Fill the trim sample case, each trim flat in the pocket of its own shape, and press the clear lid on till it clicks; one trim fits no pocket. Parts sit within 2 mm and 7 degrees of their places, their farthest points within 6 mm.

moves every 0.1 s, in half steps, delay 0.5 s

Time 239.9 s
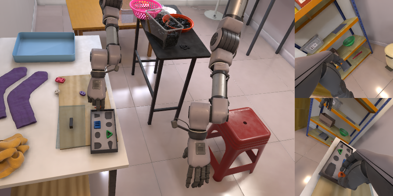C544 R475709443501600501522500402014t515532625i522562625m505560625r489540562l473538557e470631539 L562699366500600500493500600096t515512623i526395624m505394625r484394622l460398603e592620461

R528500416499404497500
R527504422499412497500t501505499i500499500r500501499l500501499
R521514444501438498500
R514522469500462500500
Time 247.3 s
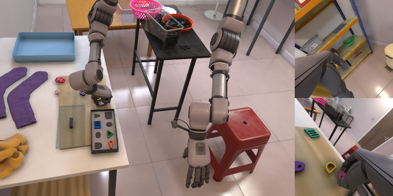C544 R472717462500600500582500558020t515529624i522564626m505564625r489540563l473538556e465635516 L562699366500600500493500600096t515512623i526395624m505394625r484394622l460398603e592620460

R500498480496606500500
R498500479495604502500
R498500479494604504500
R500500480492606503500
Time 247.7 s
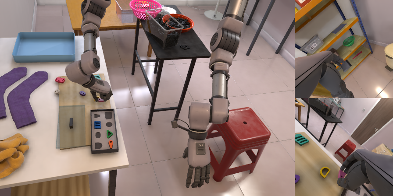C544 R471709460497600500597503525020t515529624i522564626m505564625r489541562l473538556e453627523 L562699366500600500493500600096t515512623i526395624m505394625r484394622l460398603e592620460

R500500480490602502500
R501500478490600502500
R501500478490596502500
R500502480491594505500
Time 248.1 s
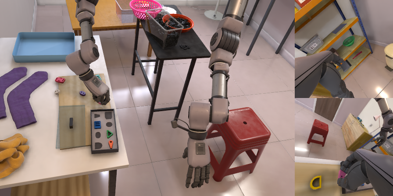C544 R471709455494600500580505441020t515529624i522564626m505564625r489541562l473538556e449619536 L562699366500600500493500600096t515512623i526395624m505394625r484394622l460398603e592620460

R499502482491592505500
R503500479489594504500
R501500478489598504500
R501502478487602505500
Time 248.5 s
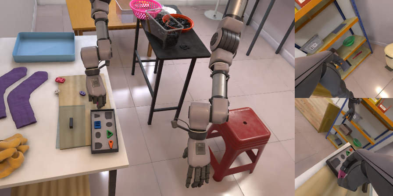C544 R470709451494600499527501404020t515529624i522564626m505564625r489541562l473538556e467625547 L562699366500600500493500600096t515512623i526395624m505394625r484394622l460398603e592620460

R499502478487606505500
R502502477488602503500
R501506478488592503500
R500516485492568503500
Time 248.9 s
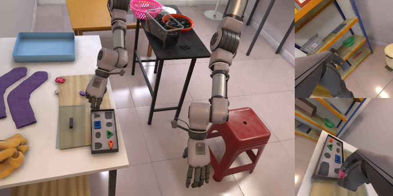C544 R470709446491600499449494414020t515529624i522564626m505564625r489541562l473538556e489633546 L562699366500600500493500600096t515512623i526395624m505394625r484394622l460398603e592620460

R499522493497542503500
R499514497499518502500
hold
R502500501500500500500
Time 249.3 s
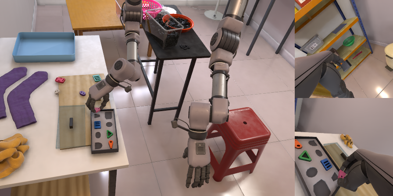C544 R470710442487599497406487468020t515529624i522564626m505564625r489541562l473538556e503640531 L562699366500600500493500600096t515512623i526395624m505394625r484394622l460398603e592620461

hold
R500502500
R500508500500502500500
R500512500
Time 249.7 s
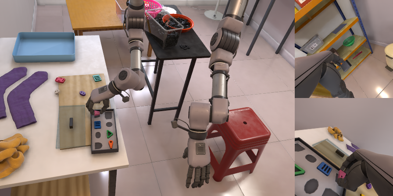C544 R470712441486599497403486481020t515529624i522564626m505564625r489541562l473538556e505642525 L562699366500600500493500600096t515512623i526395624m505394625r484394622l460398603e592620461

R500514500
R500512500
R500506500
hold
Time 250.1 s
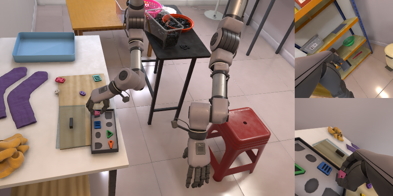C544 R470713441486599497403486482020t515529624i522564626m505564625r489541562l473538556e505642524 L562699366500600500493500600096t515512623i526395624m505394625r484394622l460398603e592620460

hold
Rt500503500i500498500m500499500
Rt500501500i500499500m500499500
Rt500499500i500501500m500501500
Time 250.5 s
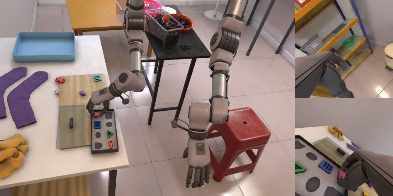C544 R470715441486599497403486482020t515529624i522564626m505564625r489541562l473538556e505642523 L562699366500600500493500600096t515512623i526395624m505394625r484394622l460398603e592620460

hold
Rt500499500i500502500m500502500
hold
hold
Rr500499502l500500501
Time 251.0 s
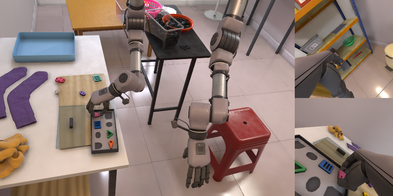C544 R470715441486599497403486482022t515527625i522565626m505565626r489541562l473538556e505642523 L562699366500600500493500600096t515512623i526395624m505394625r484394622l460398603e592620460

Rr500499503l500500502
Rr500499503l500500503
Rr500500502
hold
Rr500500501
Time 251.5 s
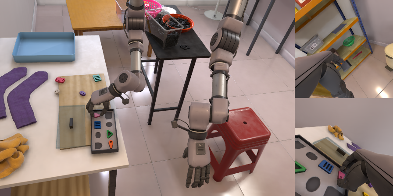C544 R470715441486599497403486482025t515527625i522567626m505567626r489541562l473538556e505642523 L562699366500600500493500600096t515512623i526395624m505394625r484394622l460398603e592620460

R500494500t500499500i500502500m500501500
R499482502t500497500i500503500m500503500
R491472516503490499500
R469472548504470495500
R446478579508450493500
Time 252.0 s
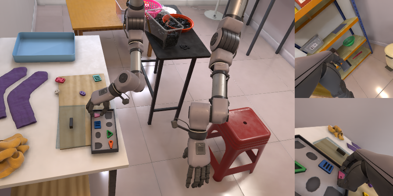C544 R470715441486599497403486482025t515527625i522567626m505567626r489540565l473538559e505642523 L562699366500600500493500600096t515512623i526395624m505394625r484394622l460398603e592620460

R433488601509436491500
R429496606507430490500
R428500608505428489500
R438508597503438488500
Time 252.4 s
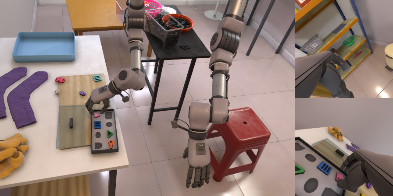C544 R469711444487599497404487476030t515524625i522569626m505569626r489540566l473538559e502640532 L562699366500600500493500600096t515512623i526395624m505394625r484394622l460398603e592620460

R459526565502458492500
R481532531500478496500
R494522513
hold
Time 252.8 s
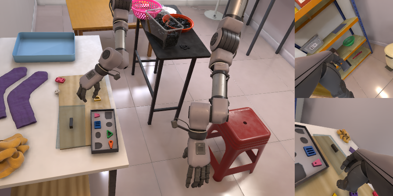C544 R454709465495600499426496433031t515524625i522569626m505570626r489540566l473538559e473621557 L562699366500600500493500600096t515512623i526395624m505394625r484394622l460398603e592620460

hold
hold
hold
R500508500
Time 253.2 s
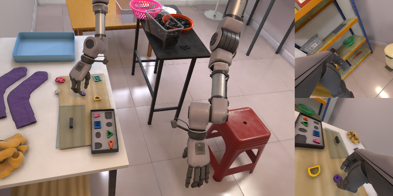C544 R447714478500600500447500415031t515524625i522569626m505570626r489540566l473538559e462613560 L562699366500600500493500600096t515512623i526395624m505394625r484394622l460398603e592620460

R500516500
R503522499
R501520498
R500512500
hold
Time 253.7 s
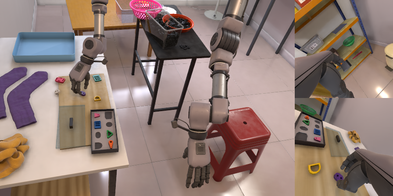C544 R447714478500600500447500415031t515524625i522569626m505570626r489540566l473538559e462613560 L562699366500600500493500600096t515512623i526395624m505394625r484394622l460398603e592620460

hold
hold
Rt500506500i499495500m500496500
Rt500508500i499493500m500494500
